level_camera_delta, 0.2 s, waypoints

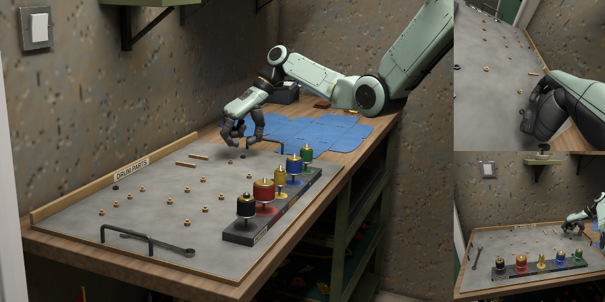R 49 469 1474, 0 100 0, -93 0 -36, 10, tips 22 36 129, 24 77 130, 8 52 90, -13 48 80. Base. Camera 514, 0 31 95, 100 -1 0

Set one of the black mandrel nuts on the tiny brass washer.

R500516500500500500501t500500500i500500500m500500500r500500500 B500500500
